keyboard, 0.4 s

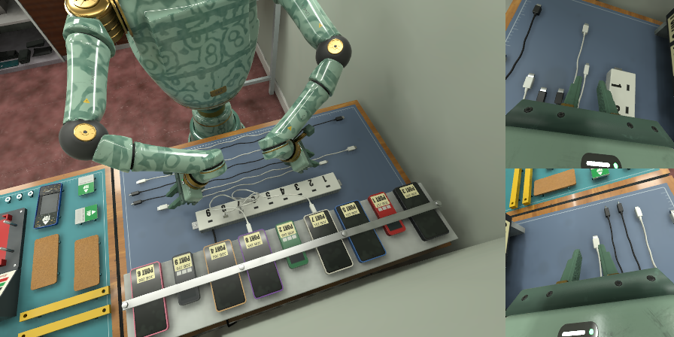R -260 764 298, -67 71 -22, -31 0 95, 32. L 192 762 440, 67 72 20, 29 -1 -96, 29. Base. Camera 832, -1 88 47, 100 1 0

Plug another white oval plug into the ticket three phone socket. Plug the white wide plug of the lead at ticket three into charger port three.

R> a7 f11 w1 e1 L> d5 f12 w3 i1 e1 l1
